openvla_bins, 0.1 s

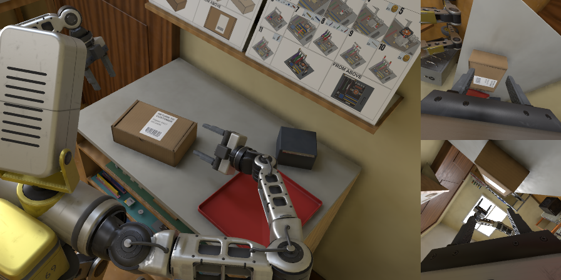R -21 0 1059, -77 -36 54, -33 93 14, 70. L -337 -192 1184, 32 77 56, 43 -64 64, 70. Base. Camera 929, 7 -69 -72

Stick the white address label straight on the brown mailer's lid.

done
